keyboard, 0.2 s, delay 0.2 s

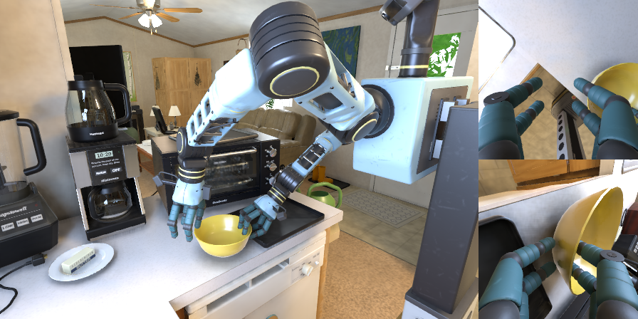R 16 476 762, -67 70 -25, -63 -71 -31, 12, tips 19 -11 130, 19 17 130, -19 16 130, -19 -11 128. L -135 352 581, -16 99 3, 19 0 98, 40, tips 18 28 131, 19 -28 131, -19 -28 131, -19 28 131. Camera 1434, 0 29 96, 100 2 0

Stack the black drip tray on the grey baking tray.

R> r1 z18
